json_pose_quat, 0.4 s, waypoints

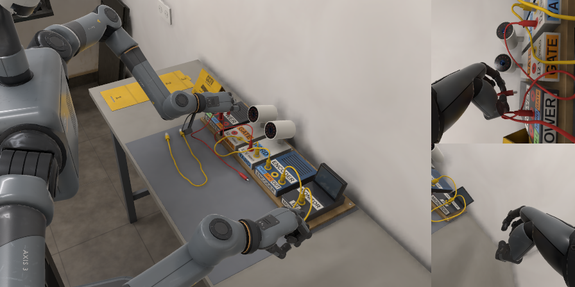R 559 -338 210, 57 -13 -81, 79 35 50, 13, tips 17 26 108, 26 66 109, 6 44 75, -13 40 67. L 610 303 104, 56 60 -57, -83 44 -35, 0, tips 17 -33 107, 25 -53 109, 6 -45 64, -14 -43 56. Base. Camera 251 -788 927, 21 73 -65, 97 -26 1
{"right": {"position": [0.559, -0.338, 0.210], "rotation": [0.286, 0.556, 0.772, 0.119], "gripper": 0.013, "thumb": [0.017, 0.026, 0.108], "index": [0.026, 0.066, 0.109], "middle": [0.006, 0.044, 0.075], "ring": [-0.013, 0.040, 0.067]}, "left": {"position": [0.610, 0.303, 0.104], "rotation": [0.454, -0.522, 0.716, 0.089], "gripper": 0.000, "thumb": [0.017, -0.033, 0.107], "index": [0.025, -0.053, 0.109], "middle": [0.006, -0.045, 0.064], "ring": [-0.014, -0.043, 0.056]}, "base": [0.000, 0.000, 0.000]}

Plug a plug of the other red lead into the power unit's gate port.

{"right": {"position": [0.560, -0.338, 0.209], "rotation": [0.286, 0.556, 0.772, 0.118], "index": [0.026, 0.067, 0.109]}, "left": {"position": [0.611, 0.300, 0.081], "rotation": [0.496, -0.502, 0.698, 0.121], "thumb": [0.020, -0.040, 0.104], "index": [0.024, -0.047, 0.105], "ring": [-0.013, -0.043, 0.056]}}
